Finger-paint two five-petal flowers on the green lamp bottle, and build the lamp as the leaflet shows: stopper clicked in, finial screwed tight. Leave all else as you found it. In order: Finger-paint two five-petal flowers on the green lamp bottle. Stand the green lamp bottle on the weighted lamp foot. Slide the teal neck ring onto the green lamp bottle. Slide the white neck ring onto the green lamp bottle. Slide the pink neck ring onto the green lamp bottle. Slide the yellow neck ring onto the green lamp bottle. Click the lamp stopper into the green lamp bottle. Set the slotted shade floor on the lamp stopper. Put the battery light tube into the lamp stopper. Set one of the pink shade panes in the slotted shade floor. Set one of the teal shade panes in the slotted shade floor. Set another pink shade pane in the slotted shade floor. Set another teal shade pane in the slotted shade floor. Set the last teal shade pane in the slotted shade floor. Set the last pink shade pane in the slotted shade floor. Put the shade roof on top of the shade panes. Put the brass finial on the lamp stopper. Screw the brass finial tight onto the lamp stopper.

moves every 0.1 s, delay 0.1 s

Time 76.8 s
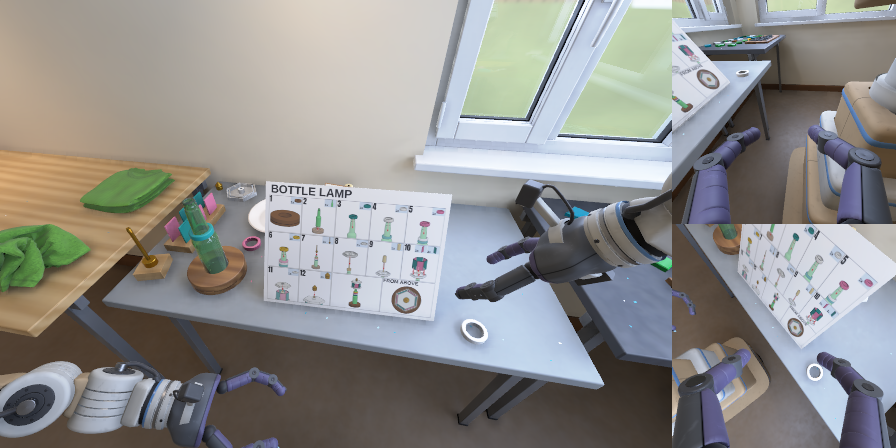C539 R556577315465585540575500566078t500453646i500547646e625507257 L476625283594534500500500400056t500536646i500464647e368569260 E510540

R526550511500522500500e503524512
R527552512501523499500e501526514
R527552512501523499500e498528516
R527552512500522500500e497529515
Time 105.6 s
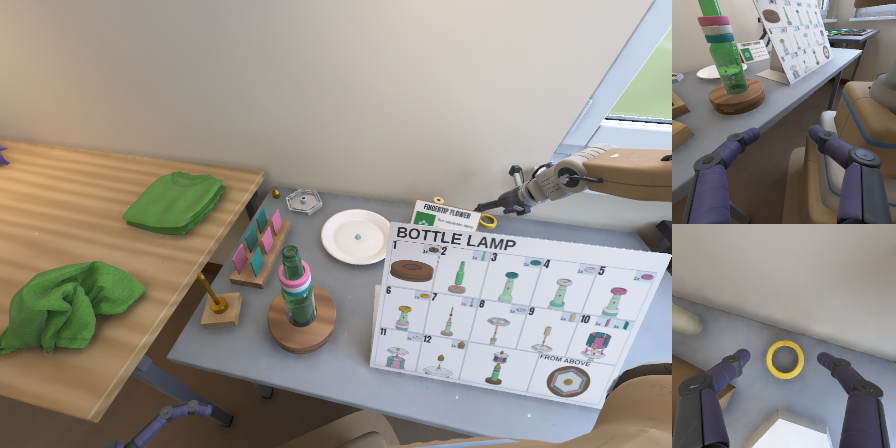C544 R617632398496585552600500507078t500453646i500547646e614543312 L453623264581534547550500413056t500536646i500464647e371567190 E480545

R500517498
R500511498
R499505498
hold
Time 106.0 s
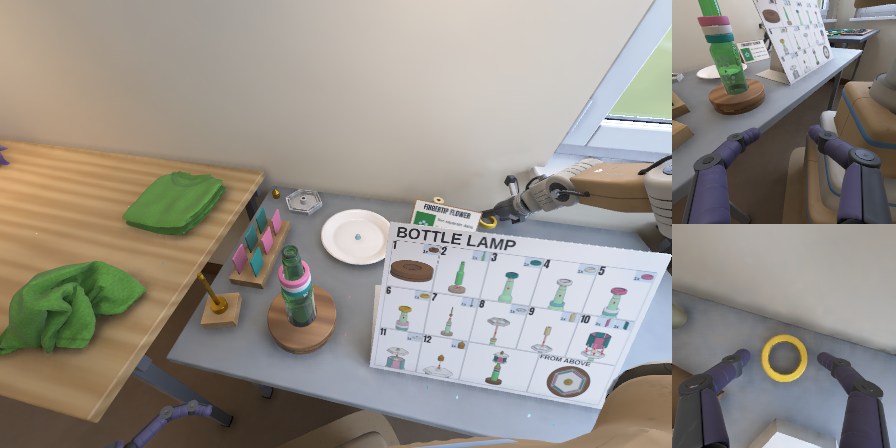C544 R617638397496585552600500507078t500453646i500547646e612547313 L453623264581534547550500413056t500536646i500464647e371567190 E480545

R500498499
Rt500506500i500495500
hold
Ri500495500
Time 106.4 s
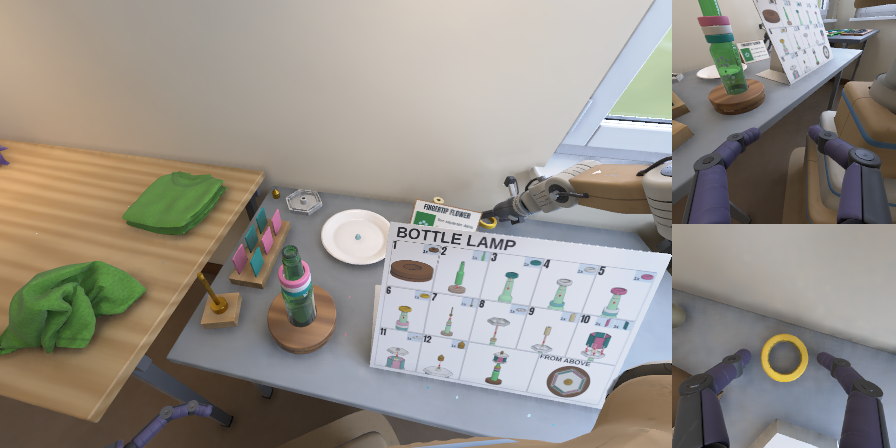C544 R617638397496585552600500507071t500457646i500544646e612547313 L453623264581534547550500413056t500536646i500464647e371567190 E480545

Rt500505500i500495500
Rt500504500i500495500
Rt500505500i500495500
Rt500505500i500495500
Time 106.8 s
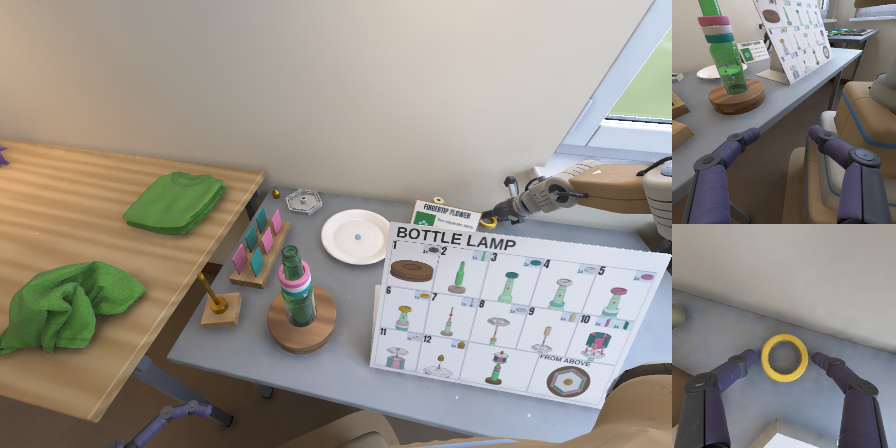C544 R617638397496585553600500507062t500461646i500540646e612547313 L453623264581534547550500413056t500536646i500464647e371567190 E480545

Rt500505500i500495500
Rt500505500i500495500
Rt500505500i500495500
Rt500501500i500499500
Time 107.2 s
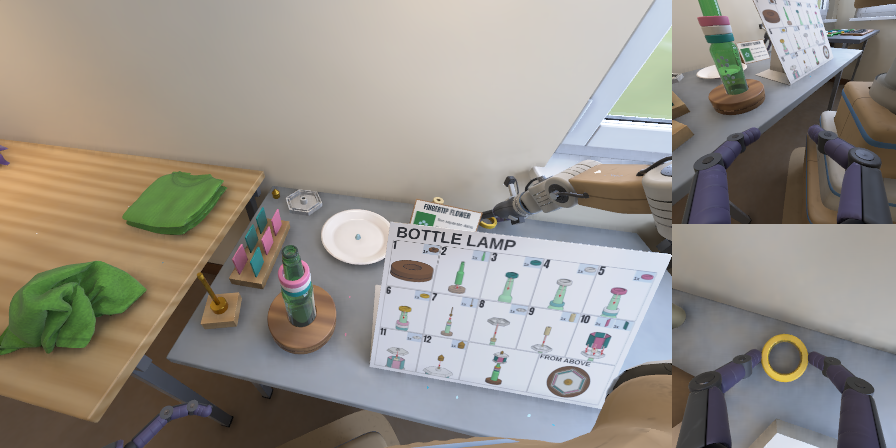C544 R617638397496585553600500507052t500466646i500535647e612547313 L453623264581534547550500413056t500536646i500464647e371567190 E480545

Rt500505499i500492499
Rt500510498i500484497
Rt500514497i500479495
Rt500513497
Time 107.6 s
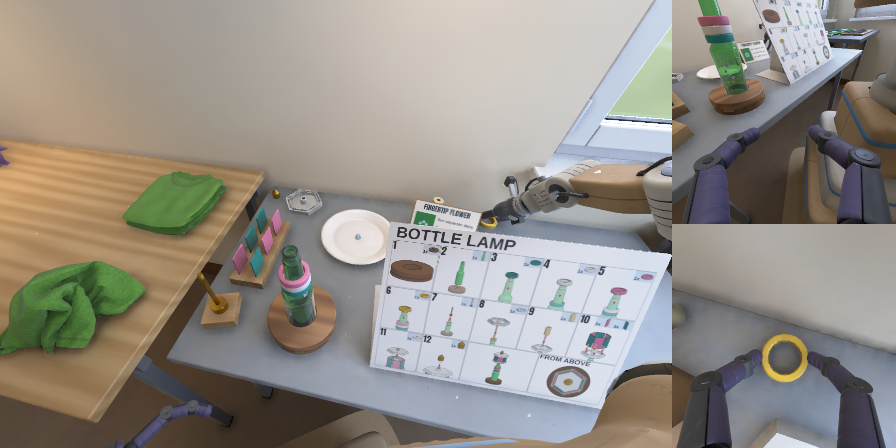C544 R617638397496585553600500507049t500468646i500533647e612547313 L453623264581534547550500413056t500536646i500464647e371567190 E480545

Rt500515497i500479495
hold
hold
R499486499
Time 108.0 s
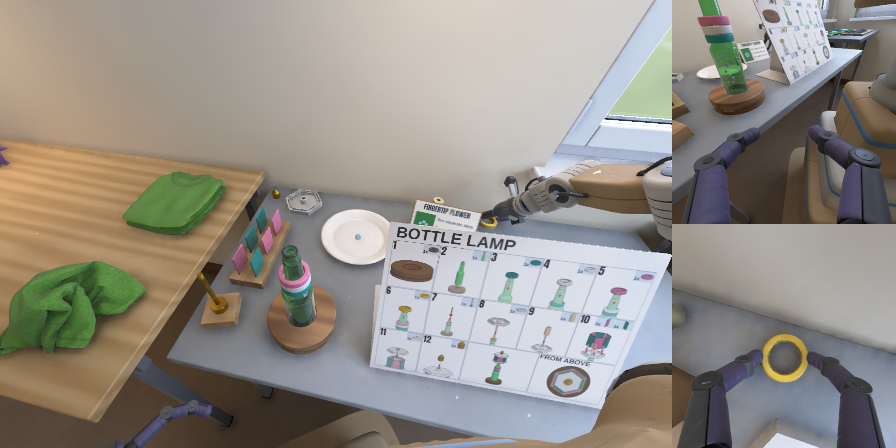C544 R617638397496585553600500507048t500468646i500533646e612547313 L453623264581534547550500413056t500536646i500464647e371567190 E480545

R498474499
R492462498
R486455497
R480447496
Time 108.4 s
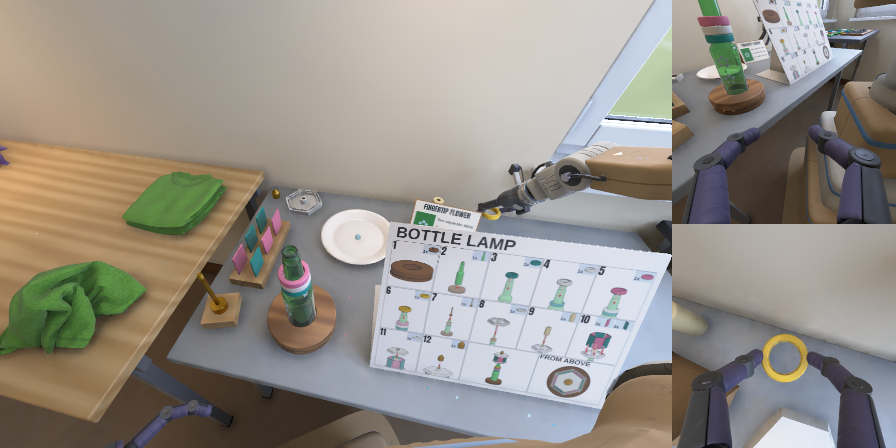C544 R615626397496585553600500507048t500468646i500533646e615541311 L453623264581534547550500413056t500536646i500464647e371567190 E480545

R476440496
R476439496500498500500
R475437496500497500500e499473497
R475439495499497500500
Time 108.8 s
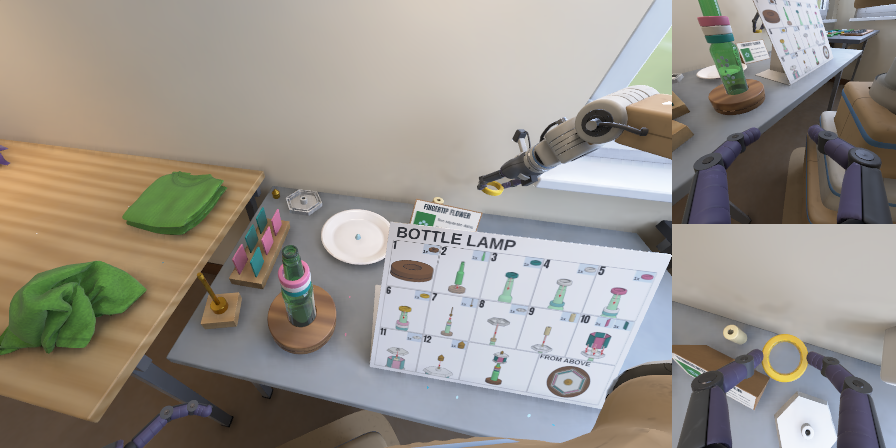C544 R605602396495584554600500508048t500468646i500533646e620531306 L453623264581534547550500413056t500536646i500464647e371567190 E480545

R474437495499497500500
R471440492499495500500
R467444489499494500500
R462447485499493500500
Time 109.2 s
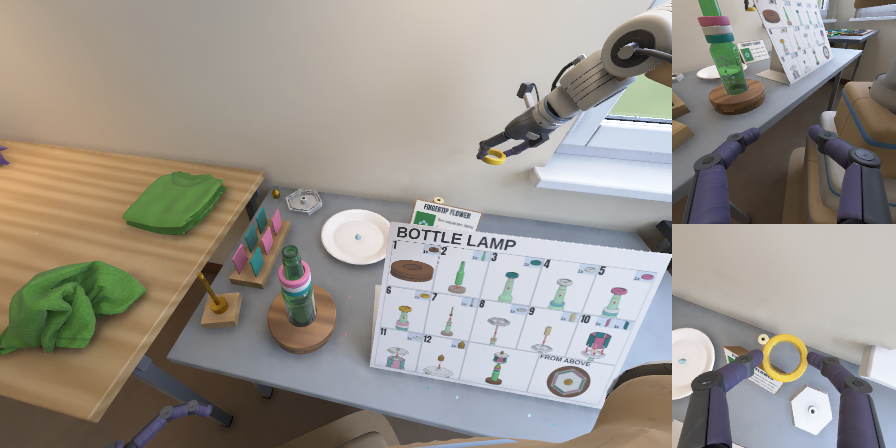C544 R594577393492584553599500515048t500468646i500533646e618520306 L453623264581534547550500413056t500536646i500464647e371567190 E480545

R459452481499492500500
R455457477499491500500e486471498
R451463474499490500500e485471497
R448469470499488500500e486473496
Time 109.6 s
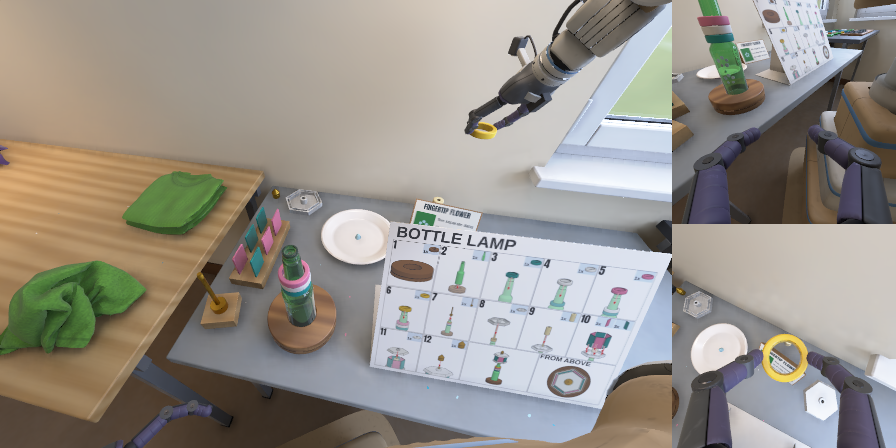C544 R573556384485584551596500528048t500468646i500533646e613507304 L453623264581534547550500413056t500536646i500464647e371567190 E480545

R447475468499487500500e487477496
R447480466499486500500e487481498
R447486465499485501500e487486500
R447491465499484501500
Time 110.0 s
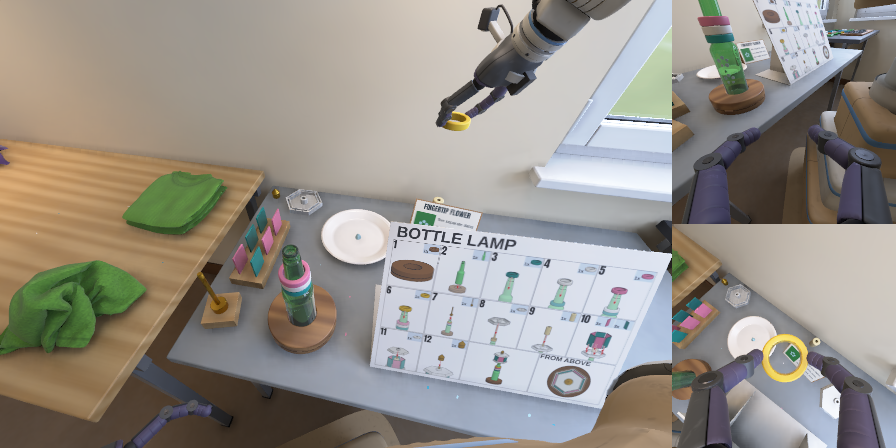C544 R554548372477585548590499544048t500468646i500533646e609500303 L453623264581534547550500413056t500536646i500464647e371567190 E480545

R446495464499483500500
R445497462499481500500
R446499462499481501500
R448500462498481501500
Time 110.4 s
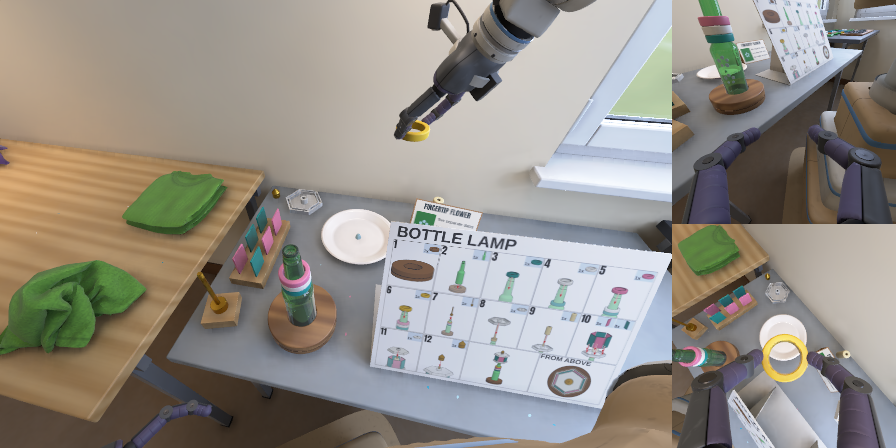C544 R528546354465585540574499568048t500468646i500533646e601494305 L453623264581534547550500413056t500536646i500464647e371567190 E480545

R447502462498480501500
R447504462499480501500
R447507461499480501500
R449511462499481501500
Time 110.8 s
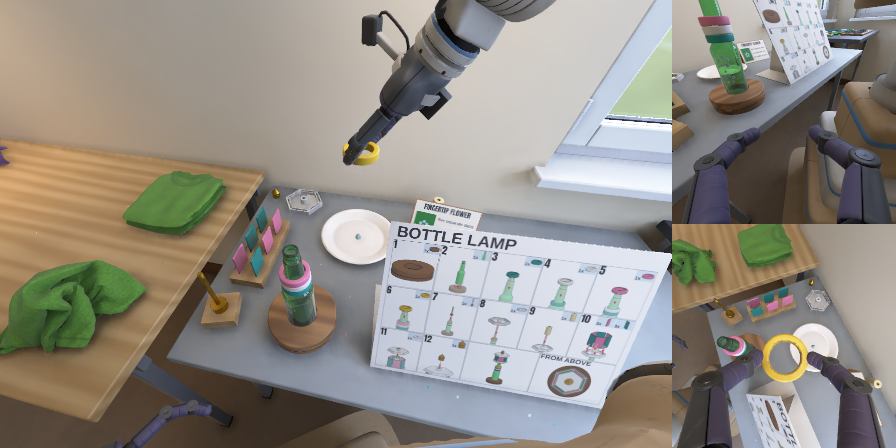C544 R508548340456585529555499584048t500468646i500533646e593492308 L453623264581534547550500413056t500536646i500464647e371567190 E480545

R451517463499481501500
R458528466499482501500e469506514
R467537470499483501500
R477538477499487501500
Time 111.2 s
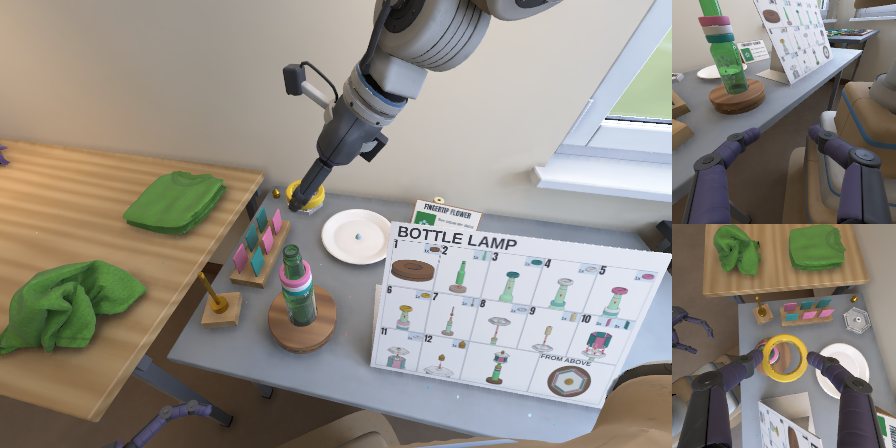C544 R487560324450585515528500596048t500468646i500533646e577494314 L453623264581534547550500413056t500536646i500464647e372567190 E480545

R485534484500491501500
R492528490500495501500
R497520494
R501510498
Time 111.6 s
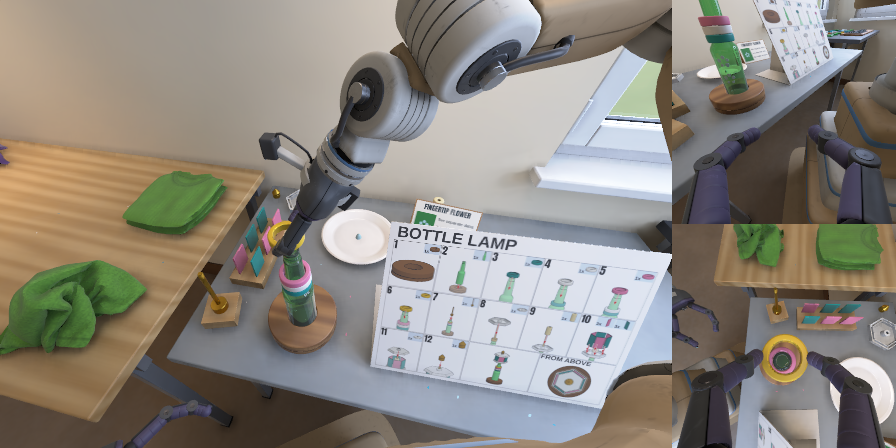C544 R483572319449585511520500598048t500468646i500533646e572500319 L453623264581534547550500413056t500536646i500464647e372567190 E480545

R501503499
hold
hold
hold
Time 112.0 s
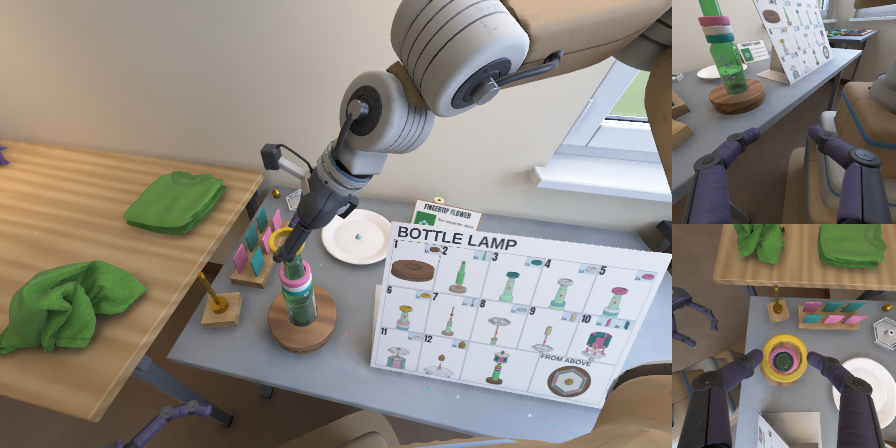C544 R482573319448585511520500598048t500468646i500533646e571500319 L453623264581534547550500413056t500536646i500464647e372567190 E480545

hold
R503499499
hold
R503499499
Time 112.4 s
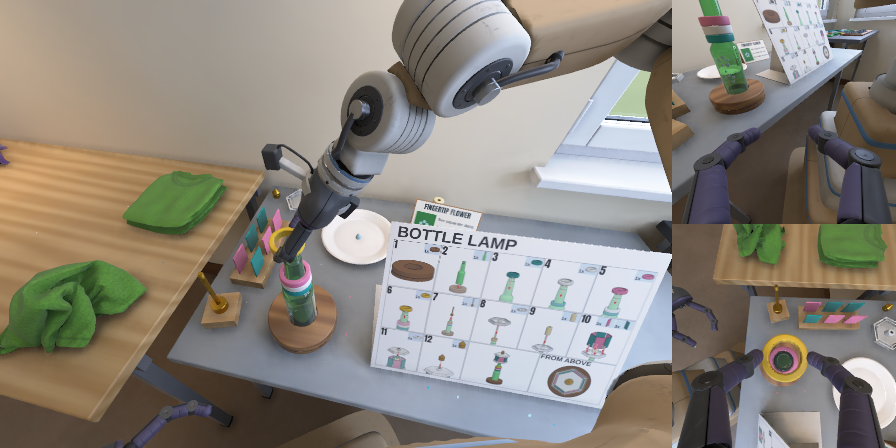C544 R483573319448585511520500598048t500468646i500533646e572500319 L453623264581534547550500413056t500536646i500464647e372567190 E480545

hold
hold
R502503499
R503508498
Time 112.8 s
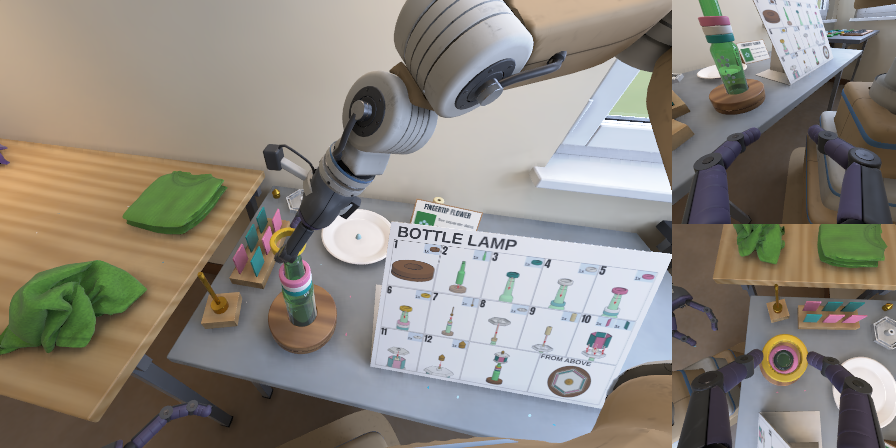C544 R483574319448585511520500598048t500468646i500533646e572500319 L453623264581534547550500413056t500536646i500464647e372567190 E480545

R503511498
R502513499
R501516499
R502520499
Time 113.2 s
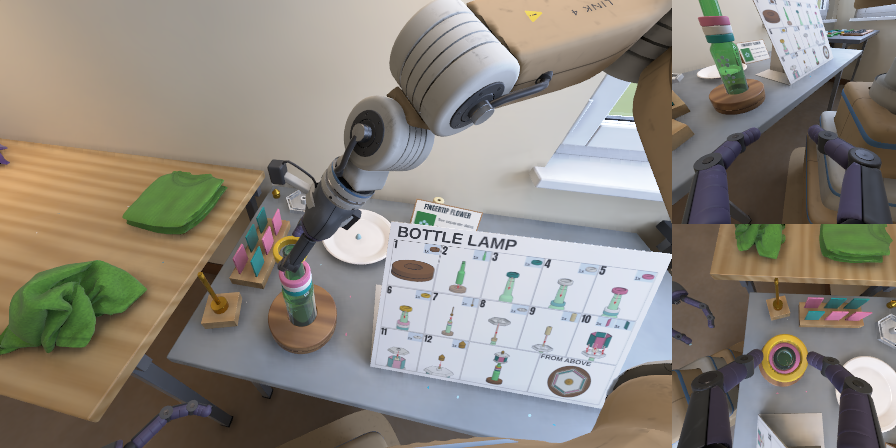C544 R483579319448585511520500598048t500468646i500533646e571503321 L453623264581534547550500413056t500536646i500464647e371567190 E480545

R502521500
R501519499e496512506
R501515499e497508504
R501510499
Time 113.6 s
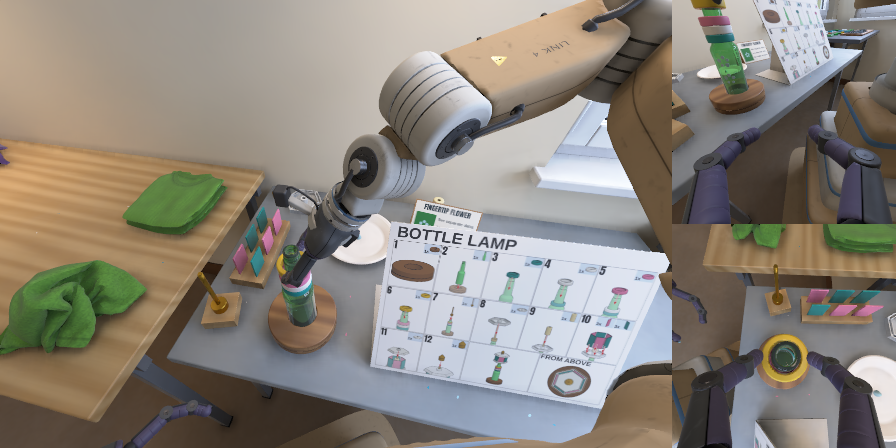C544 R484589318448585511520500598048t500468646i500533646e569509324 L453623264581534547550500413056t500536646i500464647e372567190 E480545

R502505499
hold
hold
hold
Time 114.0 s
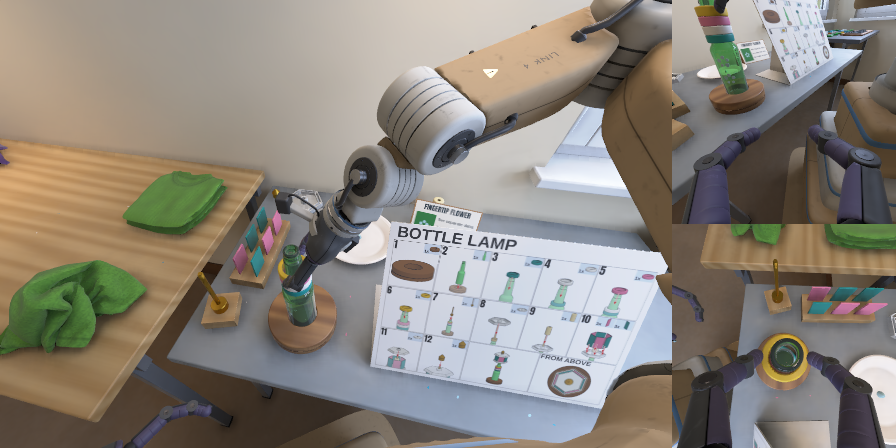C544 R484590318448585511520500598048t500468646i500533646e569510324 L453623264581534547550500413056t500536646i500464647e372567190 E480545

Rt500507498i500489498
Rt500501500i500499500
Rt500498500i500502500
Rt500496500i500504500
